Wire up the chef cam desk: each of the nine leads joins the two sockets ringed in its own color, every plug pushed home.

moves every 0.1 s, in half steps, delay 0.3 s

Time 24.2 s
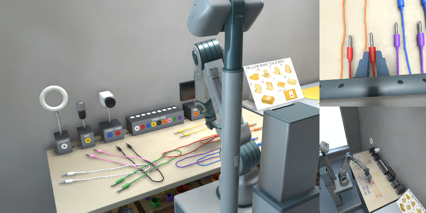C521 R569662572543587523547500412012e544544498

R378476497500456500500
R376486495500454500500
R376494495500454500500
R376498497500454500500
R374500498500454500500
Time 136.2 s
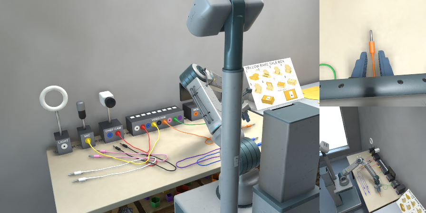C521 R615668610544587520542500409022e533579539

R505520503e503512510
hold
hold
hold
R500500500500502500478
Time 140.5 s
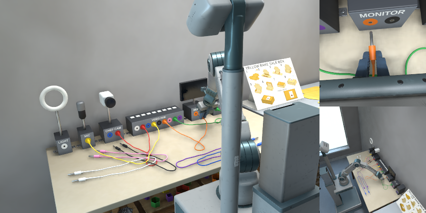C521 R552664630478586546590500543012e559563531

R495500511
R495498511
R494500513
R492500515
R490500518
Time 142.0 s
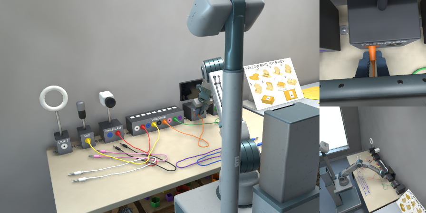C521 R548664641479588543590501543012e554571538

R497498507
R498500502
hold
hold
R496498503502500500510
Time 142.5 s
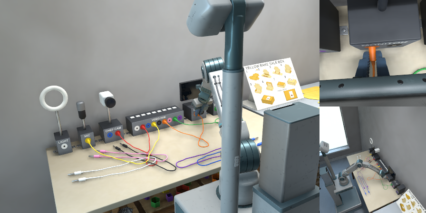C521 R548664641479587545590500543012e555570538

hold
hold
hold
R502498498
R505488493
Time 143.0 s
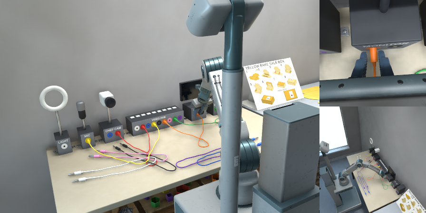C521 R547664641479586546590500543022e554570537

R506474485
R501458464
R490450443498502500500
R472452417496506499500
R455464399494512499500
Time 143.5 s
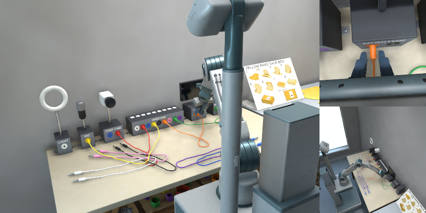C521 R548658636479586546591500542022e555565533

R446474389492516497500
R445484387492518497500
R443492385490520497500
R443496385490520497500
R443498385489520495500e457474413
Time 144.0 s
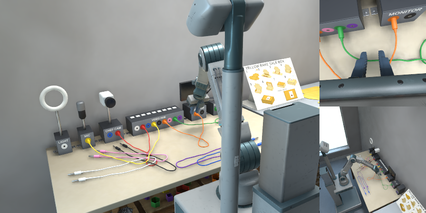C521 R537650611485589544595500532022e547550512

R441498385488520498500e464480414
R441498383488520498500
R443500385490520497500
R443500385490520499500
R441498385488520500500
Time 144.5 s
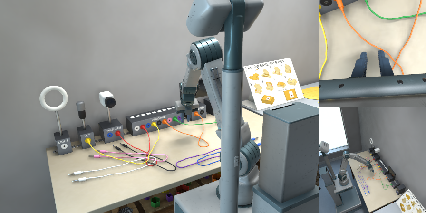C521 R521649578495593537599500513022e538543489

R443496385488520500500
R443496385490520499500
R446498392492518499500
R453500408492514501500
R464512430494510501500
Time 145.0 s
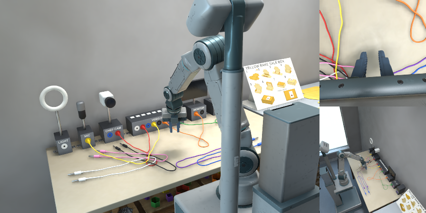C521 R507648550501596529600500497022e542539472

R475522453
R485526478
R495520495
R500510502
R500504502
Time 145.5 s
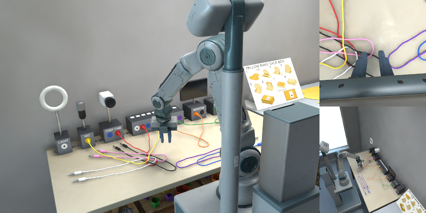C521 R499653534503597526599500489022e542539468

hold
hold
R500504502
R501512504
R501524508
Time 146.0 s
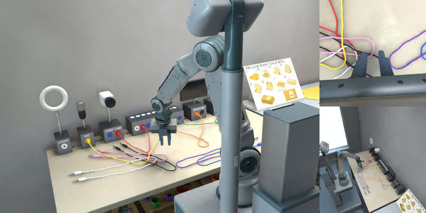C521 R499654534503597526599500489022e540540468

R504534512
R504544514
R504552516
R504552514
R502548512
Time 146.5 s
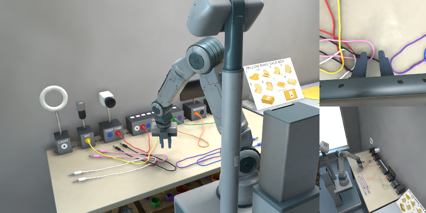C521 R499661536503597526599500489022e532542469

R501538506
R501532504
R500522502
R500514500
R500506500
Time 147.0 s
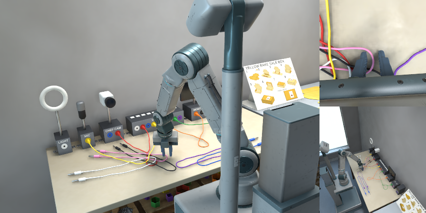C521 R500672539503597526599500489022e522547475

hold
hold
R502502500500502500478
hold
R500502500
hold
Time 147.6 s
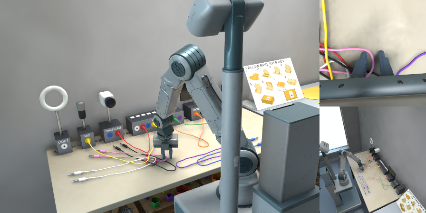C521 R500674539503597526599500489021e521548476

hold
hold
R498488500
R498470500
R500442500
R500422500500498500500e556472468
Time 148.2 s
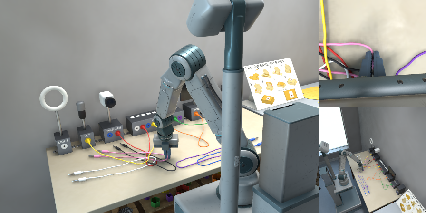C521 R500674539503597525599500488003e522547475

R498400500500492500500
R496384499500484500500
R492376501502476500500
R488376502504470499500
R484378502504468499500
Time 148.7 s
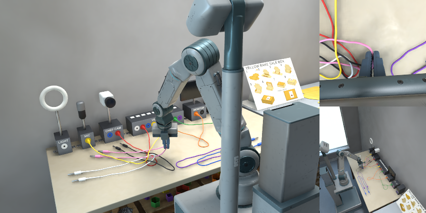C521 R499654539501597526600500493003e541540469

R482378503502466500500
R478378501502466500500
R474378500504466499500e549504517
R470378500504466499500e531504516
R470378502502464502500
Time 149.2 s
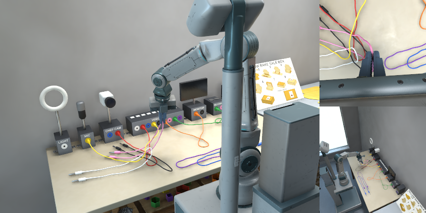C521 R495618539493596528597501524003e568537474

R468378503502464502500
R468378501504466501500
R467380499504466501500
R468380501502466502500
R470382502502468502500
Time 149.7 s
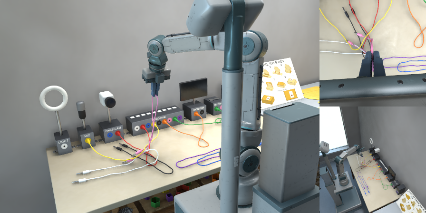C521 R488589540484595527586500550003e570537476

R470388502502472502500
R474402500502478502500e395508471
R478420501502486502500e403514484
R482440501
R488460504500498500500
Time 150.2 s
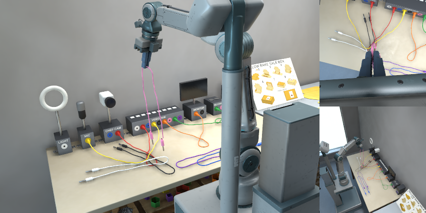C521 R480558540476594523569500572003e550538470

R494480503
hold
hold
R500502500
hold
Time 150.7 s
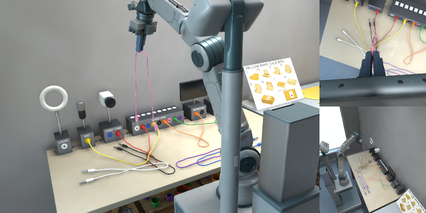C521 R477546540474594522565500576003e538540470

R500500500
hold
hold
hold
hold
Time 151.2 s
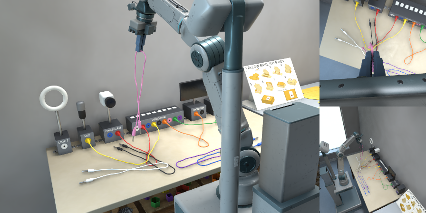C521 R477547540474594522565500576003e538540470

hold
hold
hold
hold
hold
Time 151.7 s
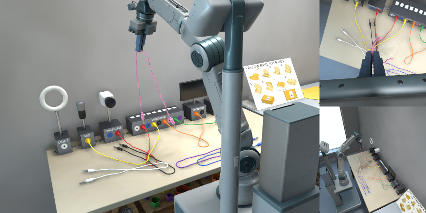C521 R477547540474594522565500576003e538540470

hold
hold
hold
hold
hold
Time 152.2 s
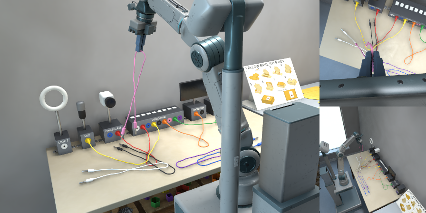C521 R477547540474594522565500576003e538540470

hold
hold
hold
hold
hold
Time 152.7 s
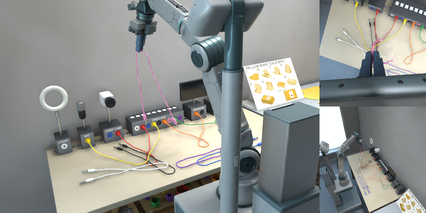C521 R477547540474594522566500576003e538540470

hold
hold
hold
hold
hold
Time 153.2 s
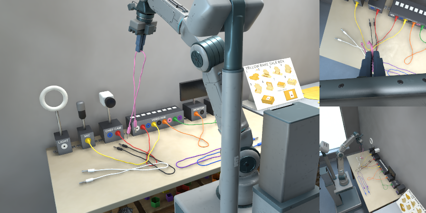C521 R477547540474594522565500576003e538540470

hold
hold
hold
hold
hold
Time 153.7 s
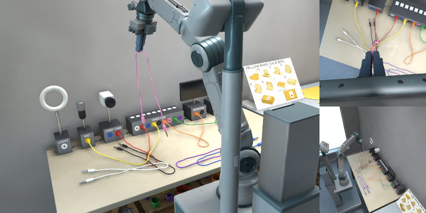C521 R477547540474594522565500576003e538540470

hold
hold
hold
hold
hold
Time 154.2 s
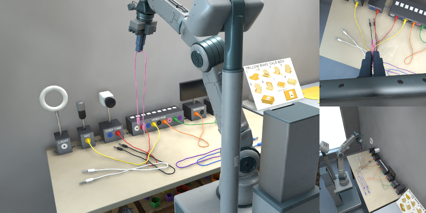C521 R477547540474594522565500576003e538540470

hold
hold
hold
hold
hold
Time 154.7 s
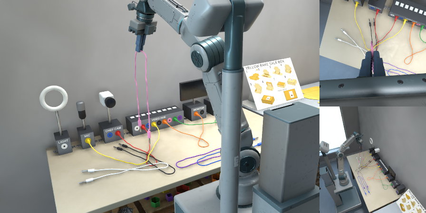C521 R477547540474594522565500576003e538540470

hold
hold
hold
hold
hold
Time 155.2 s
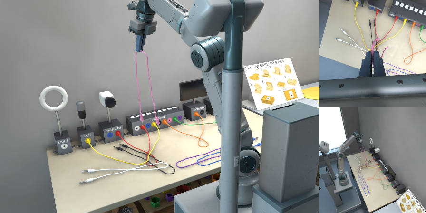C521 R477547540474594522565500576003e538540470

hold
hold
hold
hold
hold
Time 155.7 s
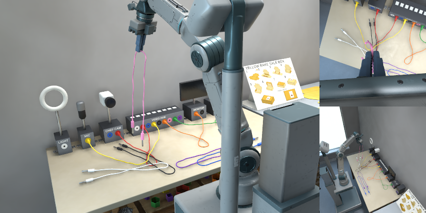C521 R477547540474594522565500576003e538540470

hold
hold
hold
hold
hold
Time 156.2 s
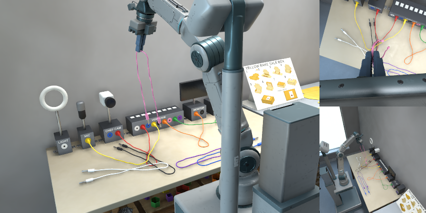C521 R477547540474594522566500576003e538540470

hold
hold
hold
hold
hold
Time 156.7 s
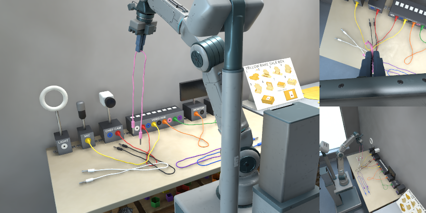C521 R477547540474594522565500576003e538540470

hold
hold
hold
hold
hold
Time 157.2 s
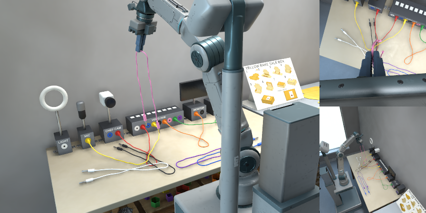C521 R477547540474594522566500576003e538540470

hold
hold
hold
hold
hold
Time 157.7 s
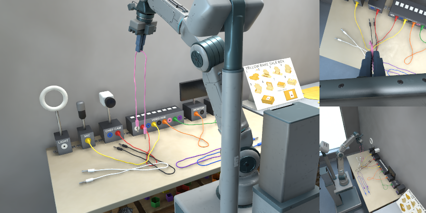C521 R477547540474594522565500576003e538540470

hold
hold
hold
hold
hold
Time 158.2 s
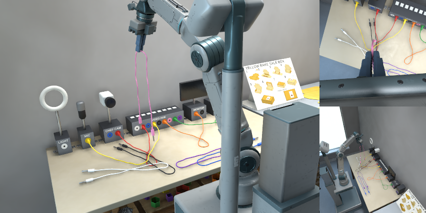C521 R477547540474594522565500576003e538540470

hold
hold
hold
hold
hold
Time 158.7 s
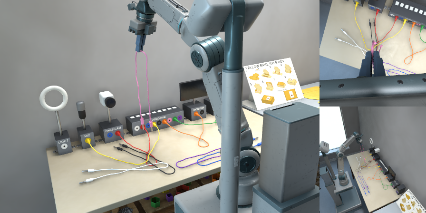C521 R477547540474594522565500576003e538540470

hold
hold
hold
hold
hold
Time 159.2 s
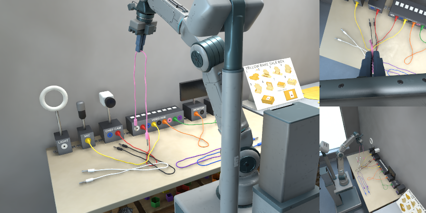C521 R477547540474594522565500576003e538540470

hold
hold
hold
hold
hold
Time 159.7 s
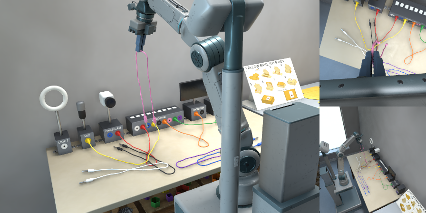C521 R477547540474594522565500576003e538540470

hold
hold
hold
hold
hold
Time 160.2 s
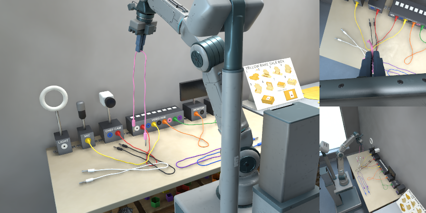C521 R477547540474594522565500576003e538540470

hold
hold
hold
hold
hold
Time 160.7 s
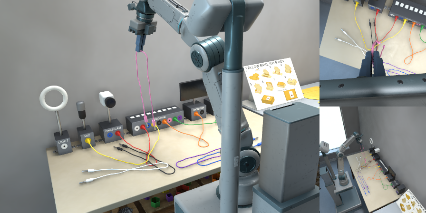C521 R477547540474594522566500576003e538540470

hold
hold
hold
hold
hold
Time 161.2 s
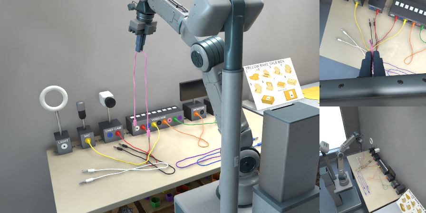C521 R477547540474594522565500576003e538540470

hold
hold
hold
hold
hold
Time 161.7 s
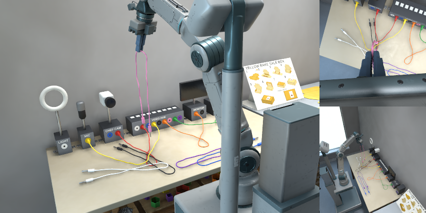C521 R477547540474594522565500576003e538540470

hold
hold
hold
hold
hold
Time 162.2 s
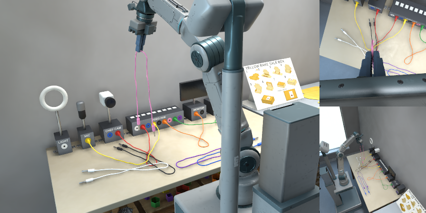C521 R477547540474594522565500576003e538540470

hold
hold
hold
hold
hold
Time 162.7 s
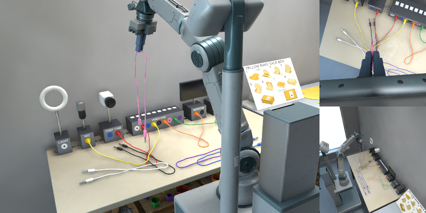C521 R477547540474594522565500576003e538540470

hold
hold
hold
hold
hold
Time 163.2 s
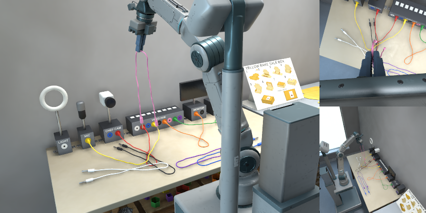C521 R477547540474594522565500576003e538540470

hold
hold
hold
hold
hold
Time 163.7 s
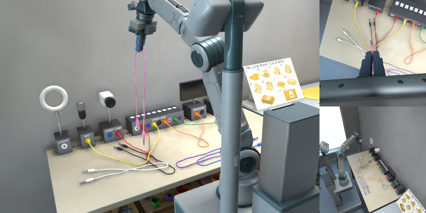C521 R477547540474594522565500576003e538540470

hold
hold
hold
hold
hold
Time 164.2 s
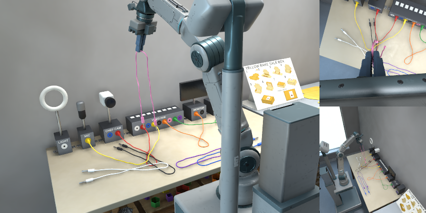C521 R477547540474594522565500576003e538540470

hold
hold
hold
hold
R512504510
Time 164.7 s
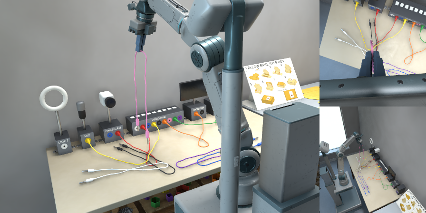C521 R477547540474594522565500576003e538540470

R523508523
R540516541
R554522553
R570530569
R582536579
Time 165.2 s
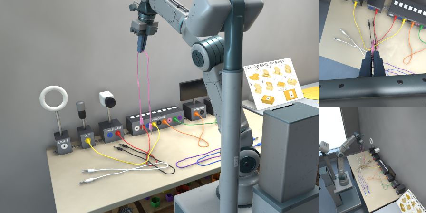C521 R480548543474594522565500576003e540540471

R587542583
R586550579e506500517
R585558573e504500516
R584564567e504502516
R585572561e504502516
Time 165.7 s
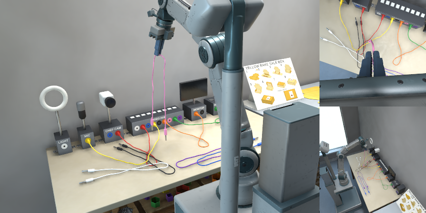C521 R502559564474594522565501576003e545539476

R583578555e503502518
R580584549e501502518
R579590543e497504521
R576594540e492508525
R574594538e486510532
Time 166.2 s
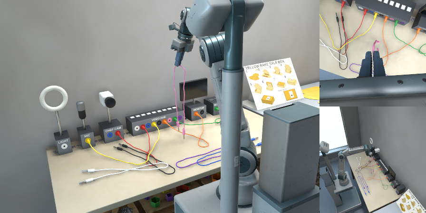C521 R522577579474594522565501576003e546540481

R574594538e484514541
R576594538e483518551
R576594538e484522559
R576594538e489526566
R576594538500500498500e492530572
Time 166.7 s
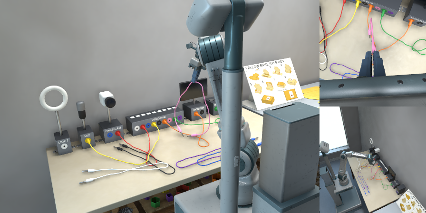C521 R544604590474594522565501576003e542543491

R576594538499500496500e497536577
R576594538499500496500e503542580
R578594537497500496500e510548583
R578594537497500496500e516552585
R576594538497500494500
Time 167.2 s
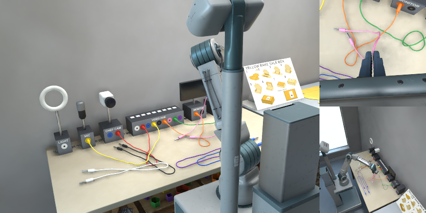C521 R564630600475595521565500576003e541552511

R576594538
R576592538497502496500
R572590534497502496500
R565584531497500496500e533564562
R554570527e529558550
